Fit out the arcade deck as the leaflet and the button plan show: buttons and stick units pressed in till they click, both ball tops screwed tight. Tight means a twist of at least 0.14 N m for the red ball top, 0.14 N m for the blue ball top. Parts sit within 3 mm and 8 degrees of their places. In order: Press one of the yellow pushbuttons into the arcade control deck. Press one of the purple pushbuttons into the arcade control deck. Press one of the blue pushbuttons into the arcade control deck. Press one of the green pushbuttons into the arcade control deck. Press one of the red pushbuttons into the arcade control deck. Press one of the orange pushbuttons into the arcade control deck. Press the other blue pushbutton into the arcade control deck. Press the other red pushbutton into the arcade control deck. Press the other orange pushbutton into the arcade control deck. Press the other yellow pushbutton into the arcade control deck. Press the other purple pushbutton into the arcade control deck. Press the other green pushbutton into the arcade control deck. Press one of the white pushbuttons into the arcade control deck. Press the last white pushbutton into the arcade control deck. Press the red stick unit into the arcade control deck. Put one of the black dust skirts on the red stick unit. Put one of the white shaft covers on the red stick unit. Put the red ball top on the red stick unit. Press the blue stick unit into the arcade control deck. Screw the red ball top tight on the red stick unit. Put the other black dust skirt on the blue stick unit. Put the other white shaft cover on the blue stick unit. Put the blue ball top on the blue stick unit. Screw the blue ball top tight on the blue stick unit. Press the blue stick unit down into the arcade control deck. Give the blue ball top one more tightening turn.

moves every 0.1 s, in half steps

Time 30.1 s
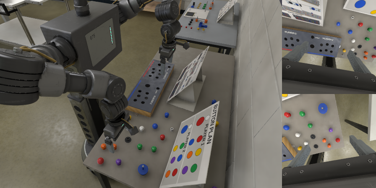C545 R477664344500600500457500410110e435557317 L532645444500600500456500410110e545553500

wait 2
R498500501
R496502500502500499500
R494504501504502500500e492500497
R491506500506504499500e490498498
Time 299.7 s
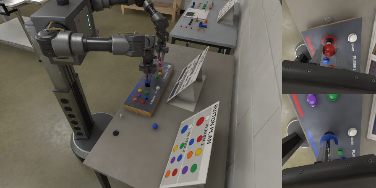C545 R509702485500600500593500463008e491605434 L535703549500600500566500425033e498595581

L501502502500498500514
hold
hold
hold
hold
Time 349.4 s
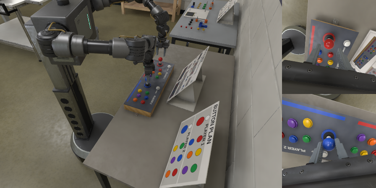C545 R509702485500600501503499600033e491609432 L536692549500600499593500463046e497590585

R497504497498626501500e500506504
R497504497498628501500e500500504
R498504496498626501500e499500503
R497504497498628501500e499500503
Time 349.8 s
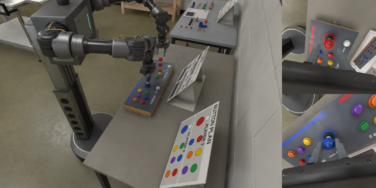C545 R509702485501600501576499565033e491609432 L536693549500600499593500463046e497590585

R497504497499628503500e500504504
R497504497499626503500e499504503
R497504499499628503500e499500503
R497504499499628503500e500502504
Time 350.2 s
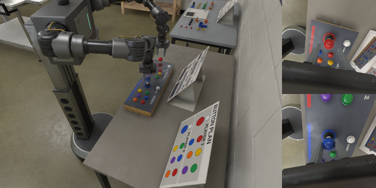C545 R509702485501600500599499486033e491609432 L535693549500600499593500463046e497590585

R497504499499628503500e499498503
R497504499499626503500e498504501
R497504499501626502500e500502500
R497504499501626502500
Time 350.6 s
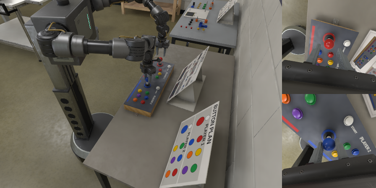C545 R509702485501600500557499418033e491609432 L536692549500600499593500463046e497590585

R497504499501612502500
R497504499501590502500e498516495
R497504499501556502500
R497504499501526502500
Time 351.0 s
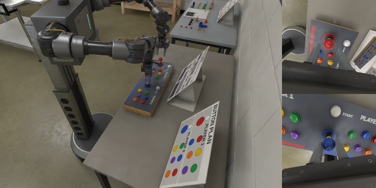C545 R509702485501600500507500400033e491611432 L536692549500600499593500463046e497590585

R500504500501508502500
hold
hold
R497504499500498500514
